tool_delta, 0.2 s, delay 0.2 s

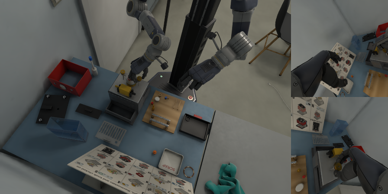R -3 844 573, 0 100 1, -92 1 -40, 27, tips 15 26 125, 24 67 125, 6 69 125, -10 42 56, -22 42 51. L 197 655 416, -23 97 -12, 85 26 45, 64, tips 15 -7 125, 24 -86 126, 7 -86 126, -10 -41 66, -21 -39 59. Base. Camera 1068, 3 88 48, 100 -4 0

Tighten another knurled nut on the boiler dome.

R499499501500500424498t500500500i500499500m500499500r500499501l500500500 L500500500t500500500i500500500m500499500r500500499l500500500 B500500500
